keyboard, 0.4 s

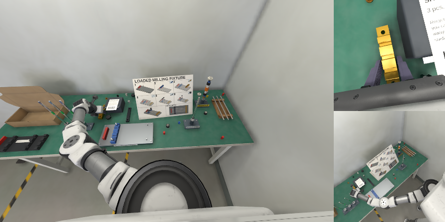R -513 682 554, -4 89 46, 100 1 7, 35. Base. Head -3 50. Camera 700, 0 77 64, 100 0 0

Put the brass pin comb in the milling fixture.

> r4 x35
